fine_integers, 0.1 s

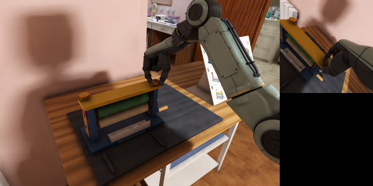R 657 25 197, 0 0 -100, 97 25 0, 11, tips 13 35 149, 27 75 150, 8 54 83, -13 51 75. Base. Camera 219 388 474, 71 -48 -51, -55 -84 2
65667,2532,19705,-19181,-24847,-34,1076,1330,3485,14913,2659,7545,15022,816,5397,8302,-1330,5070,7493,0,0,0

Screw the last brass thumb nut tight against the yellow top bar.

65622,2571,19740,-19189,-24838,-16,0,2379,4705,14628,2256,6543,14720,814,5393,8308,-1328,5069,7503,2,0,-3
